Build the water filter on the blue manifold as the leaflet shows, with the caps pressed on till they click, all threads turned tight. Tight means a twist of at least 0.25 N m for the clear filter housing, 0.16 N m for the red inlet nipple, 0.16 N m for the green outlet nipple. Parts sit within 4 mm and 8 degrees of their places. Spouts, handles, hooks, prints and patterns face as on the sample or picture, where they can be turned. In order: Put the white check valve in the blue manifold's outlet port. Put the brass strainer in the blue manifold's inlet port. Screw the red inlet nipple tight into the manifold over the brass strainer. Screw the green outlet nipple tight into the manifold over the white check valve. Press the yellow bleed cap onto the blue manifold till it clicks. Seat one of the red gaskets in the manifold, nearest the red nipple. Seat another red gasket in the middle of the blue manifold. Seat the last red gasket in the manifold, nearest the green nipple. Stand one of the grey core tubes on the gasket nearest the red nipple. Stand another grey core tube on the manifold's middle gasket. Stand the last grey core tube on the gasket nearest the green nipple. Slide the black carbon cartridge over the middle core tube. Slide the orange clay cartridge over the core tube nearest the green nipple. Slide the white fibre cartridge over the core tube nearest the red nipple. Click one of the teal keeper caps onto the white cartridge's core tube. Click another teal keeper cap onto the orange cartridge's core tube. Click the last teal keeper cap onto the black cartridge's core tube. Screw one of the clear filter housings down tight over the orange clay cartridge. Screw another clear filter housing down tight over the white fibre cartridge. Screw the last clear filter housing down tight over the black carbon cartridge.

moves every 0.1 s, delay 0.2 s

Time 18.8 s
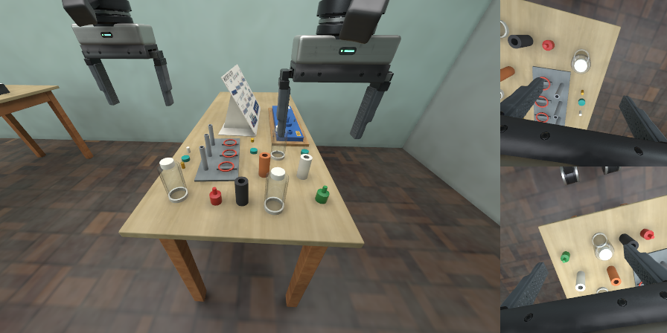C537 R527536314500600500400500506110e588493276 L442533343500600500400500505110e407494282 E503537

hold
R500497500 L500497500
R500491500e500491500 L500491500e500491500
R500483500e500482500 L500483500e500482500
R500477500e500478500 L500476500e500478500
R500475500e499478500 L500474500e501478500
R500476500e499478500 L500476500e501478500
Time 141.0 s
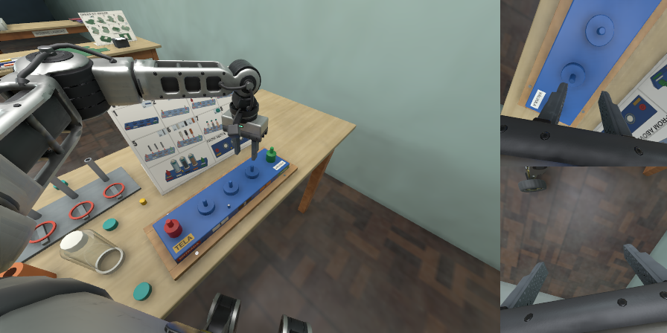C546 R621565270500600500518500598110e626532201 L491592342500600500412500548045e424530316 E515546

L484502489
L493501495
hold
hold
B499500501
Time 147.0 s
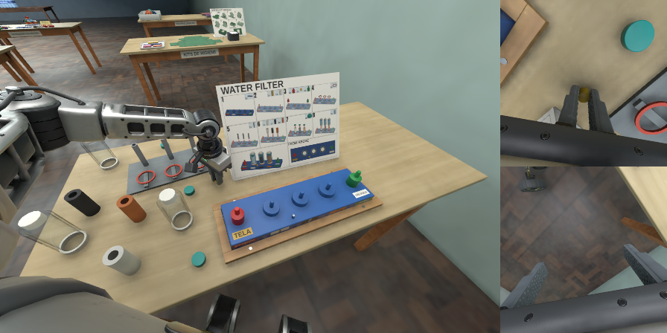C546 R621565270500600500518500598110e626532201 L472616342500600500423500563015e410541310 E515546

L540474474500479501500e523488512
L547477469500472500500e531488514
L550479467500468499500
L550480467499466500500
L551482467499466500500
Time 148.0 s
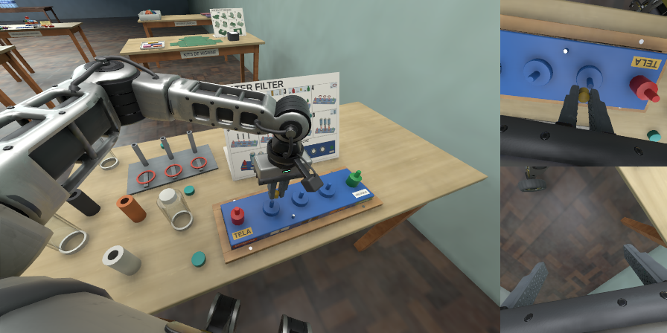C546 R621565270500600500518500598110e626532201 L520597309499600500405499468015e450534319 E515546

L513513491500494499500
L505507497
hold
hold
hold
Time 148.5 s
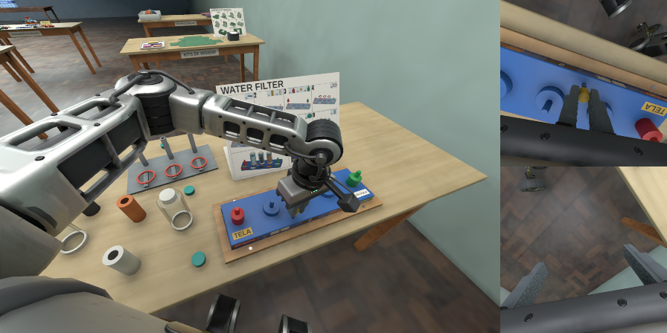C546 R621565270500600500518500598110e626532201 L528602304500600500409500458015e457538318 E515546

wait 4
L499505500
L499510500501500501500
L499513500
L500513500500500500500
L500514500
L500514500
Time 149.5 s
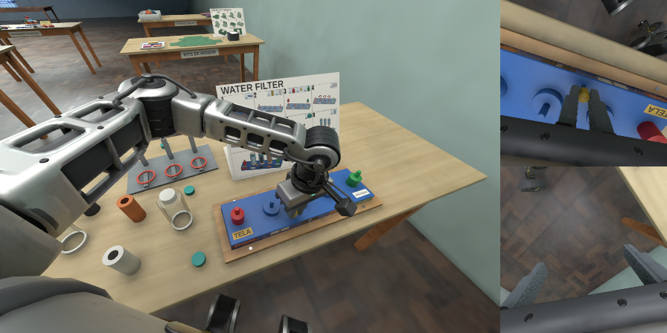C546 R621565270500600500518500598110e626532201 L527607304500600500409500458015e458540318 E515546

L500513500
L499517500
L499518500
hold
L499510500
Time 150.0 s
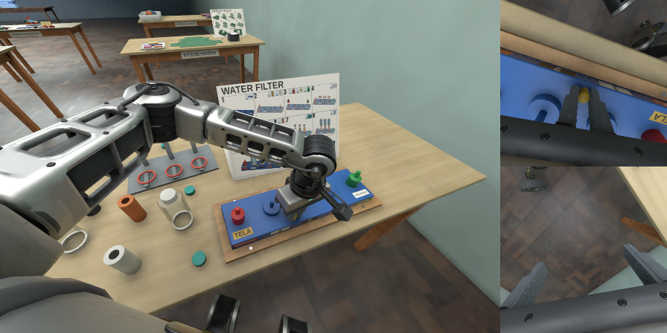C546 R621565270500600501518499598110e626532202 L528610305500600501409501458016e458542319 E515546

L499505500
L499502500
L499500500
hold
hold
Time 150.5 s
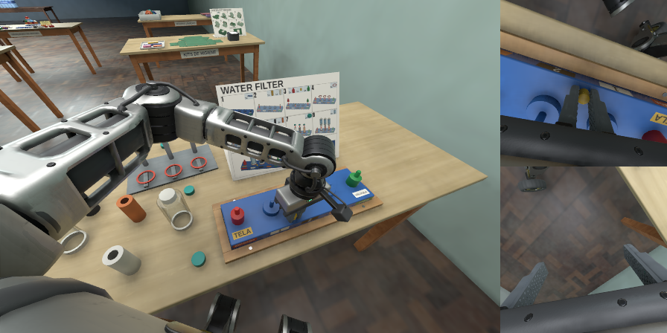C546 R621565270500600500518500598110e626532201 L527610304500600501409500458015e458541318 E515546

L499500501500500500540
L499500501500500500540
L500500500500500500536
hold
hold
hold
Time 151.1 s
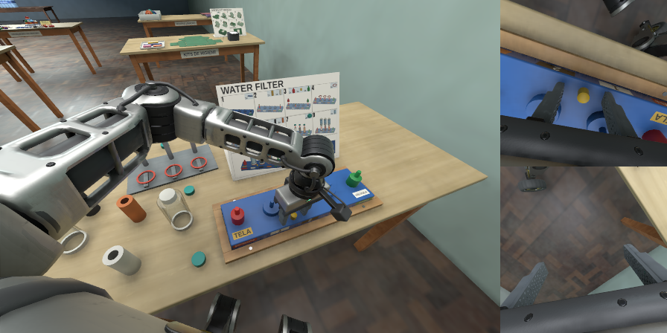C546 R621565270500600500518500598110e626532201 L527610304500600501409500458072e458541318 E515546

L500494500
L499484501
L492474507500499500500
L479469516500498501500
L465475525499496500500
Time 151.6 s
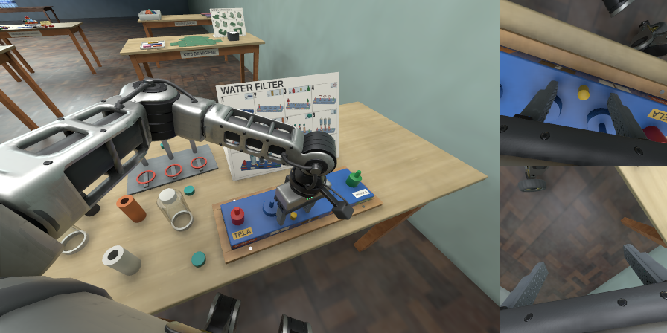C546 R621565270500600500518500598110e626532201 L527605305500600501409500458072e456538319 E515546

L454488531499495500500
L447499532500495500500
L443504529500494500500e445496492
L441505526500493501500
L440505522500492501500
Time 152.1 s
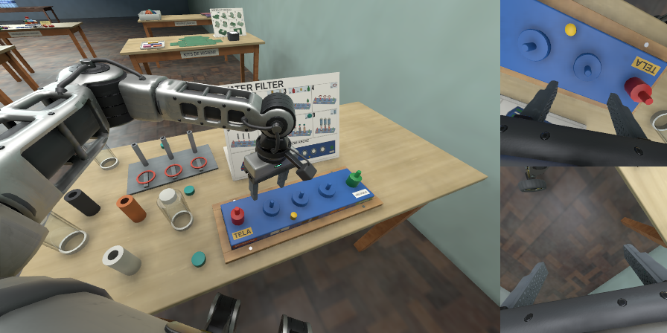C546 R621565270500600500518500598110e626532201 L507597318500600500413500451072e435534319 E515546

L439506519500492500500
L438506517500492500500
L438506515500493501500
L438506513500493501500
L438506512500492500500
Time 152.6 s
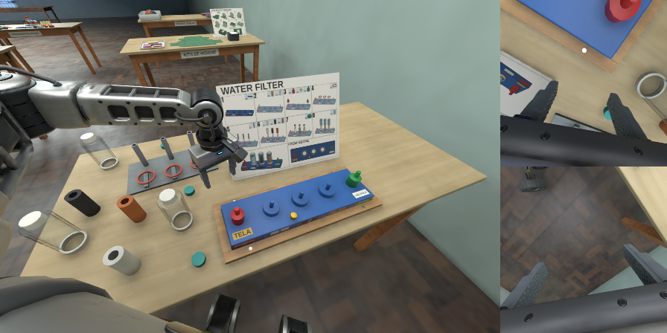C546 R621565270500600500518500598110e626532201 L474600330500600500421500439072e406534308 E515546

L437506512500492500500
L437506513500493501500
L438505513500494501500
L440505514500495500500
L443506514500495500500
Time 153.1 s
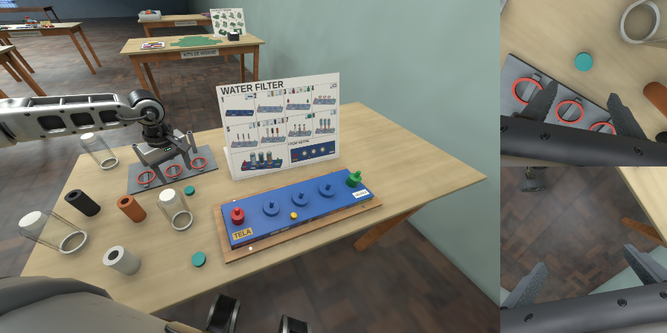C546 R621565270500600500518500598110e626532201 L440603337500600500430500429072e386535290 E515546

L453508512500496501500
L467510509
L481509506500499500500
hold
hold
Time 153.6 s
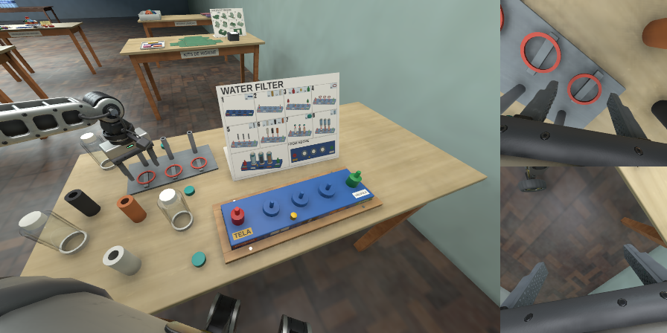C546 R621565270500600500518500598110e626532201 L412608344500600500435500424072e380536281 E515546

hold
hold
hold
L501500500
hold
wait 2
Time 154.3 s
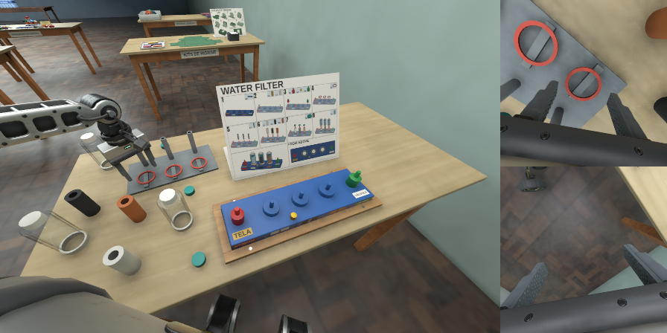C546 R621565270500600500518500598110e626532201 L411608344500600500436500423072e381536281 E515546

L501507500
L501513500
L500515500
L499514500e501500503
L499509500e501498502
hold
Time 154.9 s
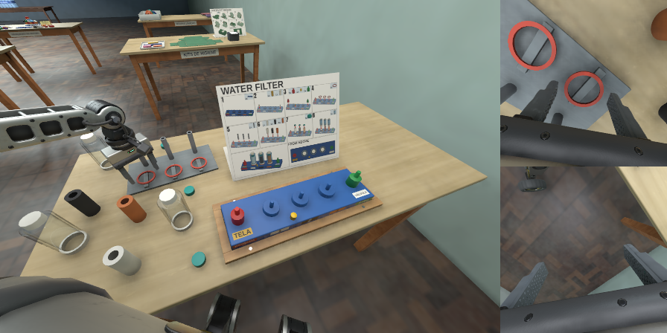C546 R621565270500600500518500598110e626532201 L412613344500600500436500423072e381537283 E515546

hold
hold
L500500500500500500484
hold
hold
hold
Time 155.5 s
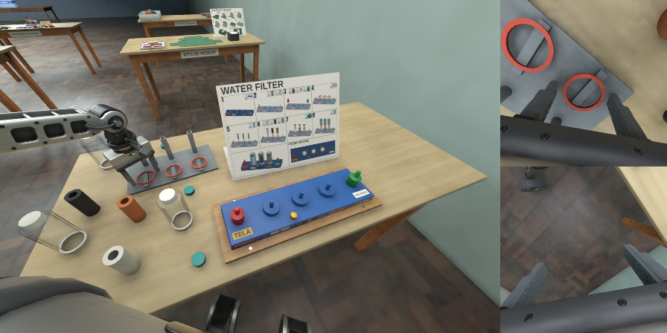C546 R621565270500600500518500598110e626532201 L411615344500600500436500423058e381536283 E515546

L502495499
L505486498500500500497
L515478495
L531475490
L544475486
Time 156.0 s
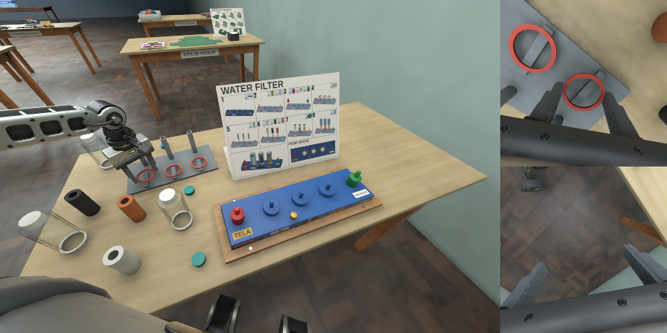C546 R621565270500600500518500598110e626532201 L415609343500600500436500423058e381535282 E515546

L552476484
L555478482
Re501500500 L556478481e515493522
L556479482500500500500e520491526
L557482482
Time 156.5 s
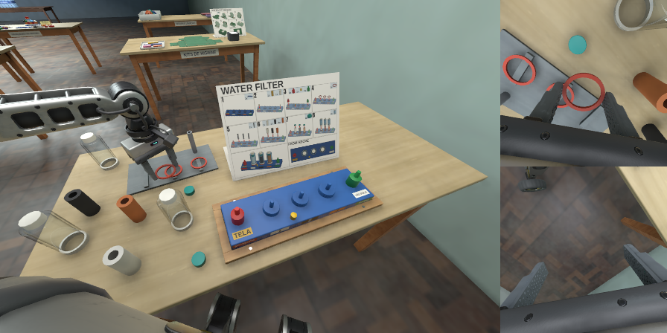C546 R621565270500600500518500598110e626532201 L439598335500600500436500423058e384534287 E515546

L558488481
L559495481
L559500480
L559502481e548498531
L560503481e552498528
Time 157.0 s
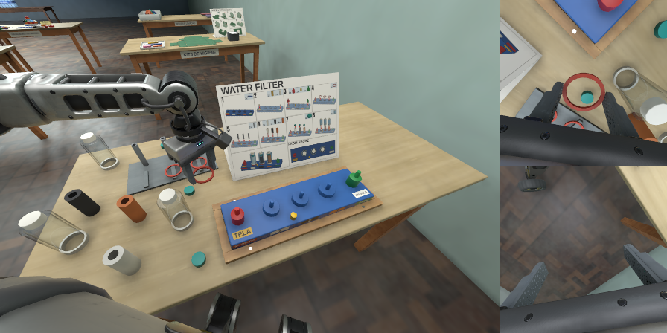C546 R621565270500600500518500598110e626532201 L474591324499600500436500423058e404531307 E515546

L560503481e556500524
L557505481e555501518
L553509483
L543513486
L529514491
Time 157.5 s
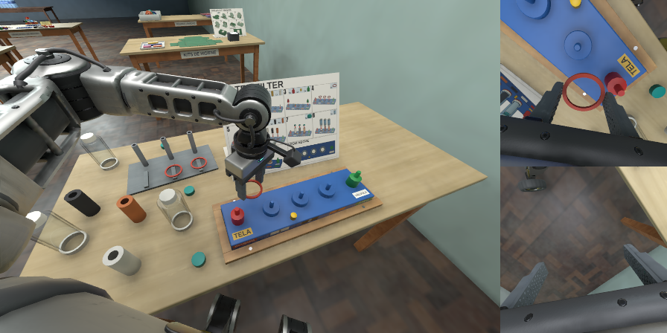C546 R621564270500600500518500598110e626532201 L505593313499600500436499423058e434530319 E515546

L515512495
L506506498
hold
hold
hold
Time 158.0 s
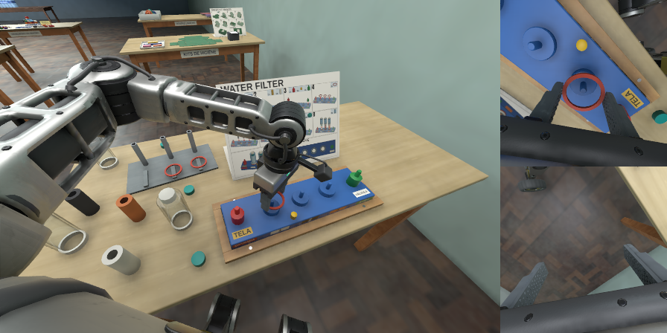C546 R621564270500600500518500598110e626532201 L513598310500600500436500423058e443533320 E515546

hold
hold
L499500500
hold
L499500500
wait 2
L500505501
L500510502
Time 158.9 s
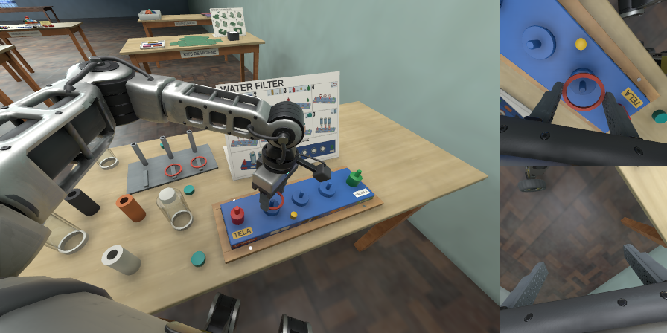C546 R621564270500600500518500598110e626532201 L513598310500600500436500423058e442533319 E515546

L500513501
L501513500
L501514500
L500514500
L499513500
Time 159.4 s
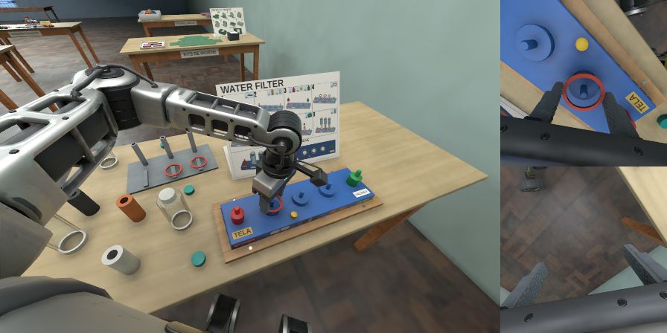C546 R621564270500600500518500598110e626532201 L513603311500600500436500423058e443537319 E515546

L500511500
L500507500
hold
hold
L500500500500500499514
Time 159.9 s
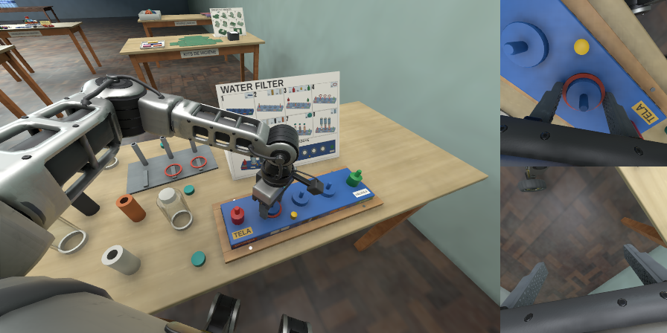C546 R621564270500600500518500598110e626532201 L513609311500600500436500423058e443539319 E515546

hold
hold
hold
L499498501
L497490502
L494480503
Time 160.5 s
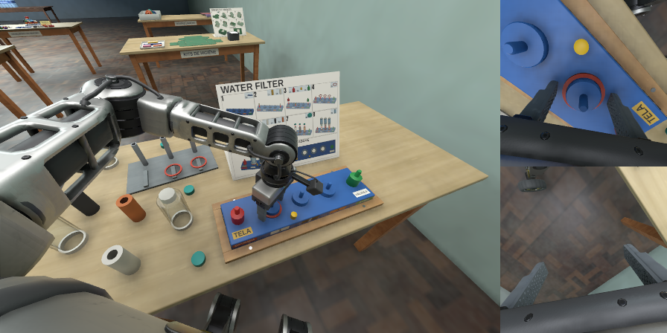C546 R621564270500600500518500598110e626532201 L513609311501600500436500423072e443539319 E515546

L484469508500499501500
L473464513500498500500
L461471519500497500500
L452483524499497500500
L448496527499497500500
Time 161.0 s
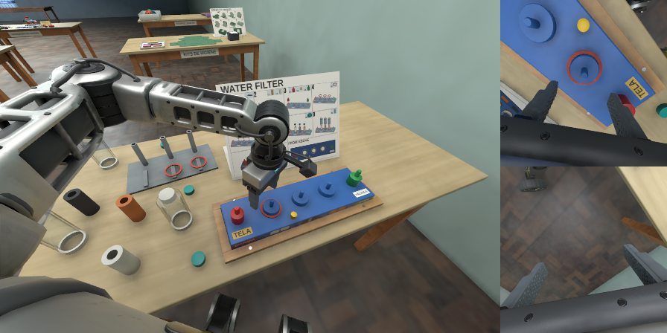C546 R621564270500600500518500598110e626532201 L504595316501600500437501422072e429531318 E515546

L446507527500497501500e455500482
L445512527500496501500e457501479
L445512527500496501500
L445512527500496501500
L445512528501496500500
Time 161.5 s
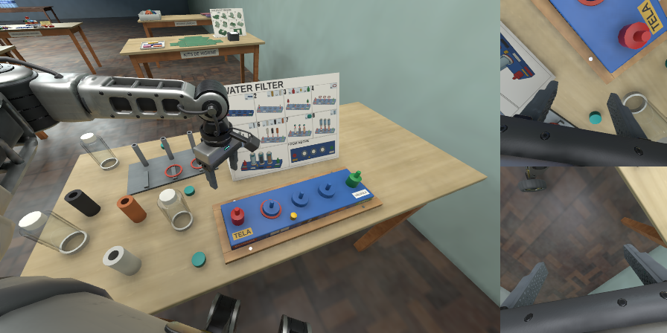C546 R621565270500600500518500598110e626532201 L475597330501600499443500418072e405533307 E515546

L445512528501496500500
L446512527500497501500
L449512525500497501500
L454512523
L466512517
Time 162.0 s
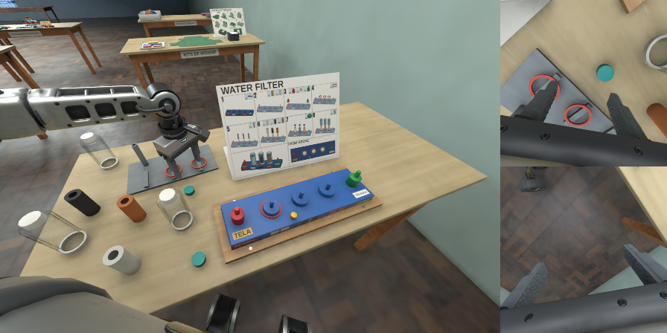C546 R621565270500600500518500598110e626532201 L445603345500600500448500414072e392535297 E515546

L479512511500499500500e498500498
L490507506
L497502502
hold
hold
